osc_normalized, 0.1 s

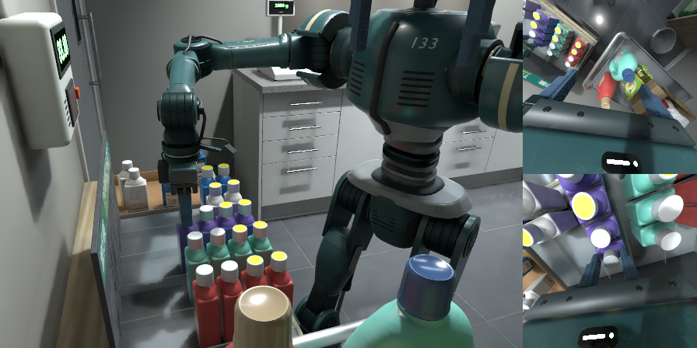R 490 -176 130, 0 0 -100, 52 85 0, 35. L 438 199 479, 0 0 -100, 0 100 0, 110. Base. Camera 834 409 529, -61 -67 -42, -74 67 1

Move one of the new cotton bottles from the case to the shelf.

[-0.009, -0.009, 0.093, 0.000, 0.000, -0.014, 0.15, 0.000, 0.000, 0.000, 0.000, 0.000, 0.000, -1.00, 0.000, 0.000, 0.000]
